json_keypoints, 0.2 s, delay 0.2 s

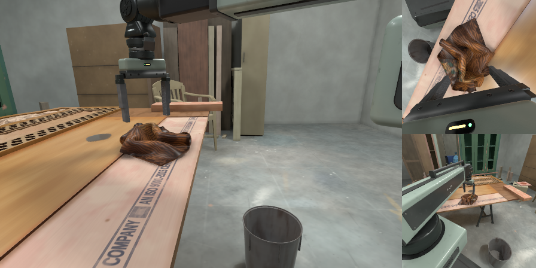R 652 183 775, 1 0 -100, 0 100 0, 110. Camera 98 457 881, 74 -62 -27, -65 -76 -2
{"arm": {"points": [650.6, 183.6, 895.1, 651.6, 118.0, 775.4, 651.5, 248.0, 774.8]}}

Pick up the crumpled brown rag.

{"arm": {"points": [650.7, 183.7, 849.4, 651.7, 118.1, 729.7, 651.6, 248.1, 729.1]}}
